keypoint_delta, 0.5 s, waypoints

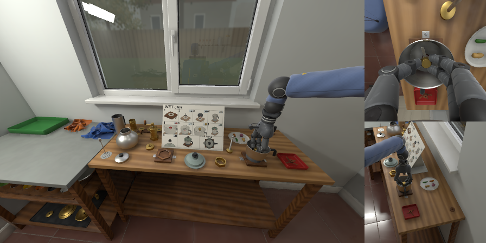R 433 482 537, 0 100 0, 16 0 99, 14, tips 0 -20 176, 15 17 178, -15 17 178. Base. Camera 577, 0 49 87, 100 0 0

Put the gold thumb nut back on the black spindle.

R501500501501500513498500485t500514495i500488496m500491497 B500500500
